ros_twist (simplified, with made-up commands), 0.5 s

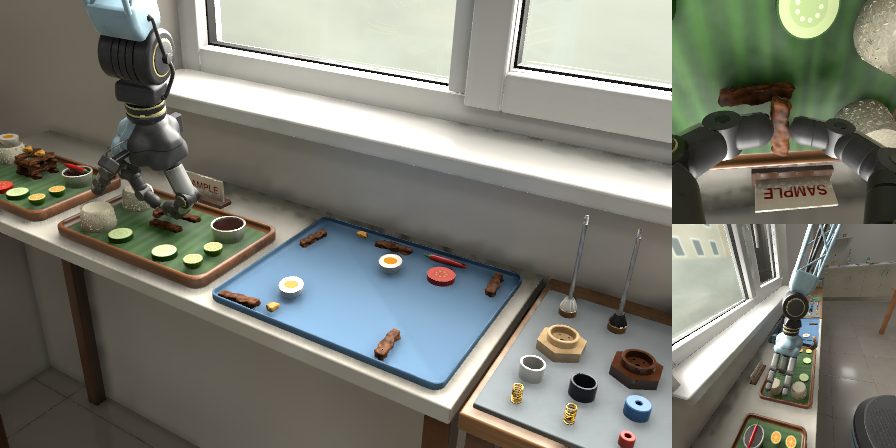R 725 28 839, 17 11 -98, 10 99 12, 11, tips 0 -20 159, 30 119 162, 0 14 161, -30 119 162. Camera -68 -688 1336, 80 39 -45, 45 -89 2

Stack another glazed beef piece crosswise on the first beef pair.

twist: {linear: {x: 0.000, y: 0.001, z: -0.011}, angular: {x: 0.00, y: 0.00, z: 0.01}}
gripper: {position: 0.013}
thumb: {thumb_x: 0.000, thumb_y: -0.004, thumb_z: 0.000}
index: {index_x: 0.000, index_y: 0.000, index_z: 0.000}
middle: {middle_x: 0.000, middle_y: 0.007, middle_z: 0.002}
ring: {ring_x: 0.000, ring_y: 0.000, ring_z: 0.000}
